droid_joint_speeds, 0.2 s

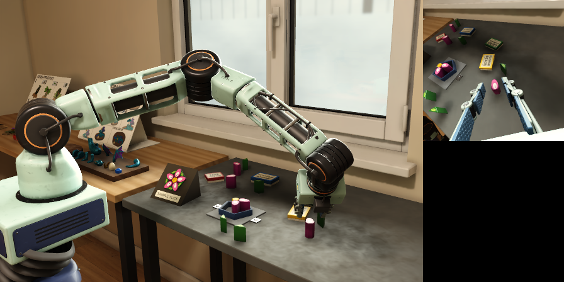R joints 27 74 -57 79 98 97 42, 496 -379 883, 57 44 -69, 61 -79 0, 44. Torso joints 367. Base. Camera -394 -875 1343, 71 65 -27, 67 -74 -4

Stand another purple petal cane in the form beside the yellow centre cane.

[0.02, 0.08, 0.25, 0.08, 0.22, -0.09, -0.05, 0.68, 0.000, 0.000, 0.000, 0.00]
